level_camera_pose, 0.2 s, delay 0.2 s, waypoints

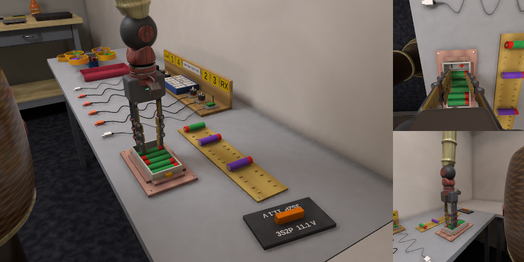R -134 401 716, 0 100 -1, 87 1 49, 40. Camera 463, -1 47 88, 100 3 0
R467600429500600499587501549040

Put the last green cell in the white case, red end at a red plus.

R469597434500600501587500549080
